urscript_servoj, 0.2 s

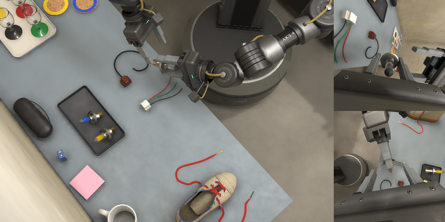R joints -30 126 23 115 -32 22 78, 514 -353 201, 31 41 -86, 92 -36 16, 72. L joints 83 -21 -89 38 -33 39 139, 534 -327 148, -24 -90 -37, -28 -30 91, 45. Torso joints 666. Camera 1115 -280 1327, -35 -2 -94, -9 100 1
servoj([-0.5183, 2.1927, 0.3978, 2.0146, -0.5594, 0.3867, 1.3674]) # right
rq_move(89) # right
servoj([1.4407, -0.3596, -1.5494, 0.6646, -0.5673, 0.6741, 2.4332]) # left
rq_move(150) # left
set_torso([0.666])

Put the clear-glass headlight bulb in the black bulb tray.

servoj([-0.5265, 2.1936, 0.3991, 2.0131, -0.5545, 0.3836, 1.3678]) # right
rq_move(183) # left
